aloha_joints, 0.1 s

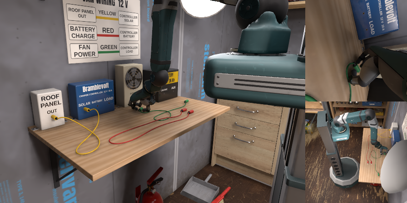R joints 25 60 115 -43 -39, 535 -230 0, 9 -46 -88, 99 10 5, 14, tips 18 27 106, 17 67 108, 7 43 74. Torso joints 786. Base. Camera 32 614 322, 44 -85 -27, -89 -46 1
[0.433, 1.052, 2.009, -0.750, -0.687, 0.14, 0.018, 0.027, 0.106, 0.017, 0.067, 0.108, 0.007, 0.043, 0.074, 0.786, 0.000, 0.000, 0.000]

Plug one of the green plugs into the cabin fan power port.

[0.440, 1.060, 1.996, -0.745, -0.692, 0.07, 0.018, 0.032, 0.106, 0.017, 0.062, 0.108, 0.007, 0.043, 0.074, 0.786, 0.000, 0.000, 0.000]
